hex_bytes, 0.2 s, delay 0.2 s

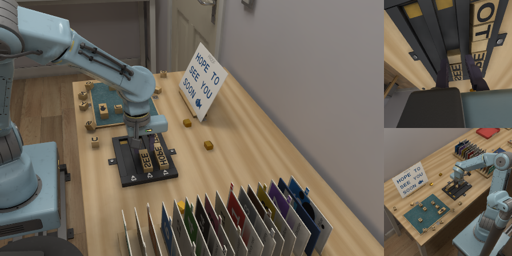R -117 601 744, 0 100 -1, 95 0 31, 30. Camera 632, 3 58 82, 100 -5 0

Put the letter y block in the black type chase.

A077357B77F77FE648950
